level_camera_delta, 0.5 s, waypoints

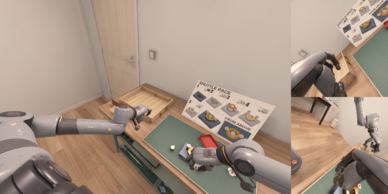R 229 544 225, 0 100 7, -93 -2 37, 12, tips 17 32 123, 25 61 125, 6 60 124, -13 42 59. L -9 514 504, 12 94 33, -64 32 -69, 20, tips 17 -21 108, 26 -72 109, 6 -44 75, -13 -40 66. Camera 1440, 0 57 82, 100 0 0

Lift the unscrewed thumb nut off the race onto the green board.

R497536496494543503488t500503500i500498499m500499499r500499502 L500500500500500500501t500500500i500500500m500500500r500500500
